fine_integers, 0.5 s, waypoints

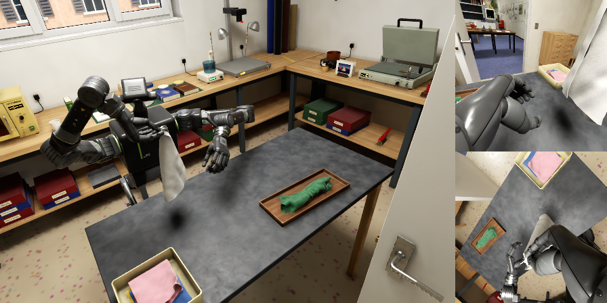R 513 -82 416, 7 92 -37, 25 -38 -89, 0, tips 11 46 121, 19 52 125, 3 56 127, -13 47 122, -27 49 110. L 501 79 186, 0 -72 -70, -97 17 -17, 38, tips 15 -20 124, 21 -73 125, 4 -73 125, -12 -74 122, -28 -75 109. Base. Camera 1292 -344 823, -70 47 -54, 59 80 -8
51312,-8241,41640,-19507,-2010,-2345,0,1100,4561,12148,1916,5225,12493,305,5595,12679,-1275,4703,12176,-2730,4912,10967,50072,7850,18605,15537,-19846,8365,3781,1464,-2005,12419,2087,-7271,12497,435,-7301,12522,-1231,-7354,12203,-2804,-7546,10909,0,0,0

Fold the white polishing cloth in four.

51057,-8283,41772,-19760,727,-4162,0,1902,7111,10751,1986,3521,11684,461,4302,12024,-1274,4690,12172,-2736,4905,10967,50078,7861,18603,15535,-19840,8374,3797,1481,-1989,12416,2085,-7277,12495,438,-7281,12517,-1229,-7359,12199,-2798,-7563,10908,-1,-14,0
